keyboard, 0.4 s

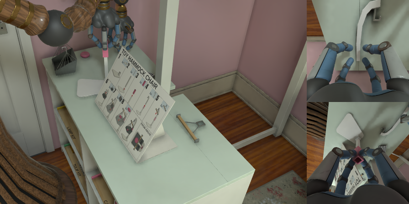R -180 792 1313, -1 100 0, 99 1 13, 20, tips 0 -19 178, 20 0 178, 0 20 178, -20 0 178. L -127 971 1603, 0 100 -1, -27 -1 -96, 48, tips 0 34 178, 34 0 179, 0 -34 178, -34 0 179. Base. Camera 1038, 3 65 76, 100 -5 0

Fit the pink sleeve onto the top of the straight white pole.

R> f19 x15
